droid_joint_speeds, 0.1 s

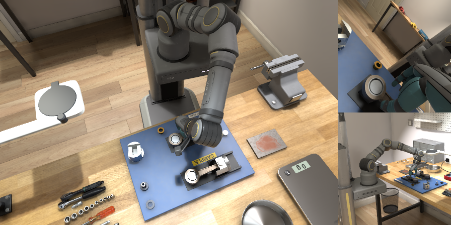R joints -28 58 -52 76 24 96 144, 451 -67 69, 1 0 -100, -98 -20 -1, 22, tips 13 15 104, 13 63 106, 5 36 62. Torso joints 517. Base. Camera 764 -169 766, -50 10 -86, 23 97 -3

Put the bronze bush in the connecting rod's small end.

[-0.53, -0.17, -0.20, 0.59, -0.41, -0.55, -0.10, 0.72, 0.000, 0.000, 0.000, 0.000, 0.000, 0.000, 0.000, 0.000, 0.000, 0.000, 0.000, 0.000, 0.00]
